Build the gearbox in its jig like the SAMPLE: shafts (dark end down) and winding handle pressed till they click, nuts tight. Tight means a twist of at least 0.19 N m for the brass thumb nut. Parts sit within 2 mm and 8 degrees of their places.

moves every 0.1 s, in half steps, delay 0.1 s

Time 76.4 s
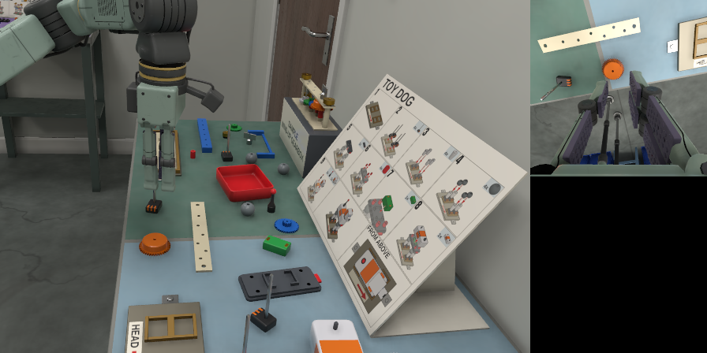C527 R476587415500600500499500400026e419547480

B565480526
B564480526
B564480526
B561481524
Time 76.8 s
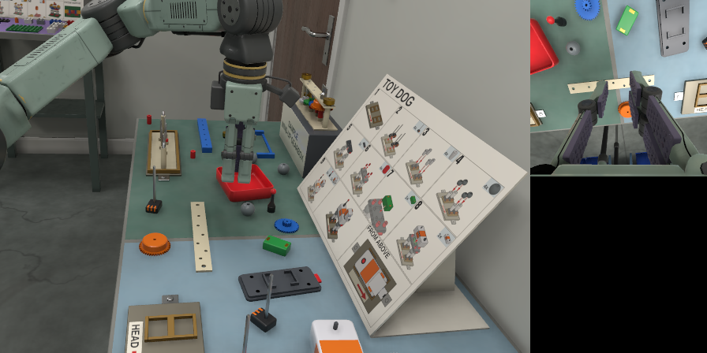C527 R504587427499600500507500400026e442547487

B557482522
B551484520
B544486518
B536488515
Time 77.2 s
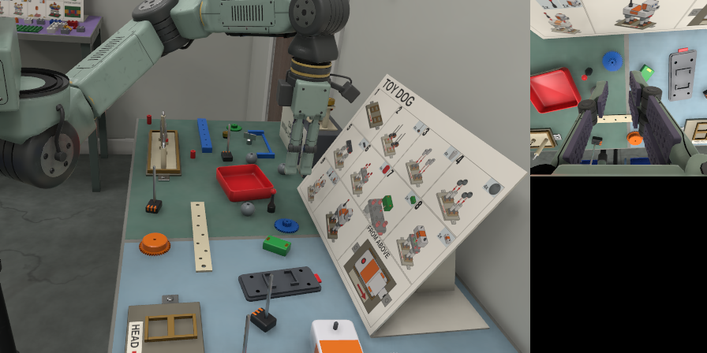C527 R527587439499600500514500401026e460547495

B528491511
B521493508
B511497504
hold
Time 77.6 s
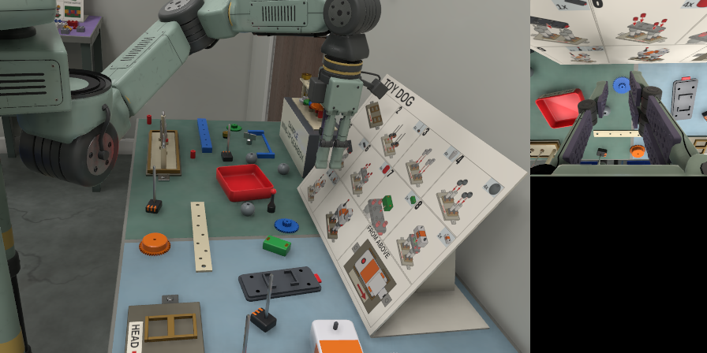C527 R538588445499600500517500401026e468547498

hold
hold
hold
hold
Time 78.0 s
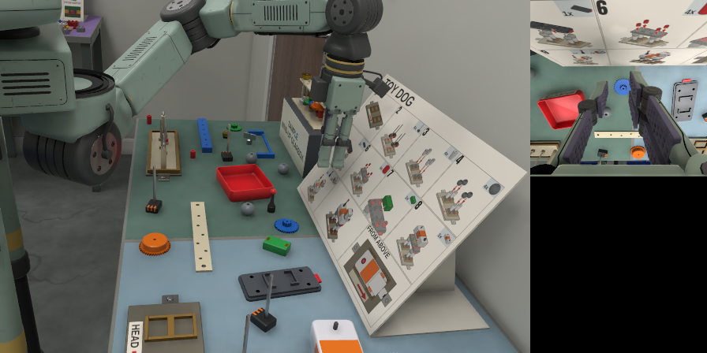C527 R537587445499600500517500401026e467547498

hold
R501498482500506500500
R502496458500512500500
R501494430502520500500
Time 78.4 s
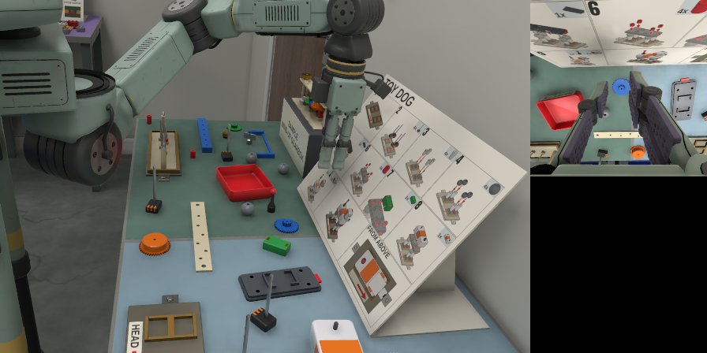C527 R538587441499600500512500401026e470546496

R498492412502528500500
R495494400502534500500
R493498396502538500500
R489502395502540502500
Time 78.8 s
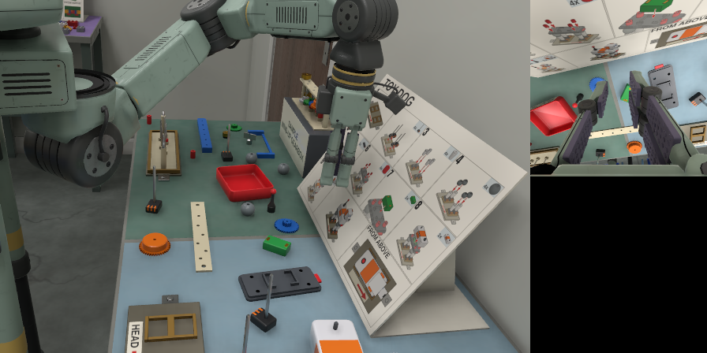C527 R537586420499600502488502401026e482543487

R483504395502544502500
R482506401502546502500
R484508403502548502500
R492508408502550502500
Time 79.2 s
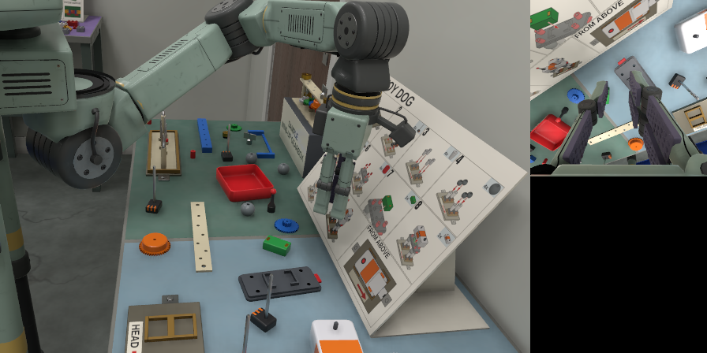C527 R533587398499600505455504411026e495542474

R500506408500554502500
R514504413500556504500
R528500417500558504500
R543498424500558504500
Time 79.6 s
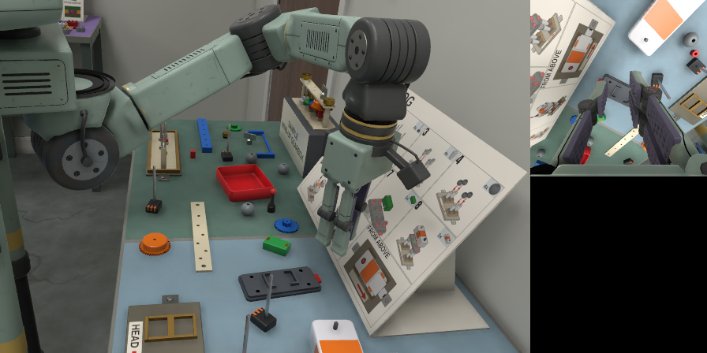C527 R536588379498600507422503437026e507545458

R555500432502554504500
R565512439502554502500
R566528447500548502500
R556550462500536502500
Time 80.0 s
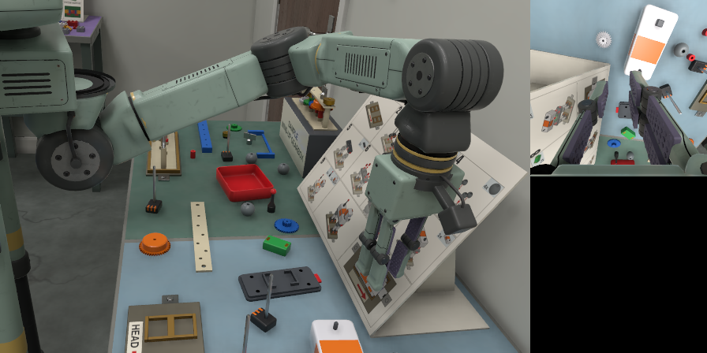C527 R549590365498600509404500472026e515550440

R541566474500526500500
R525566485498516498500
R512558495498506498500
R506546500
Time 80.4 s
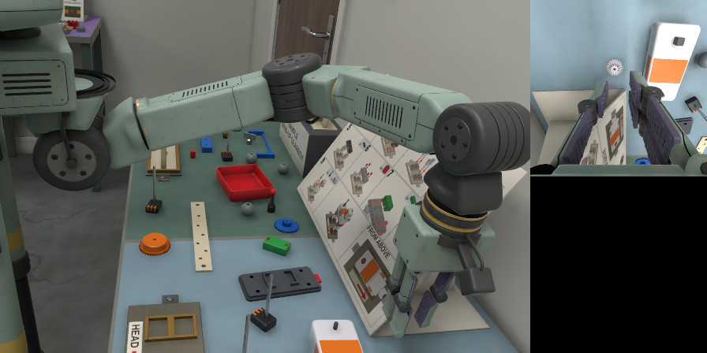C527 R555604361498600509401500486026e518557436

R504530500500500500500
R502514500
R500504500
hold
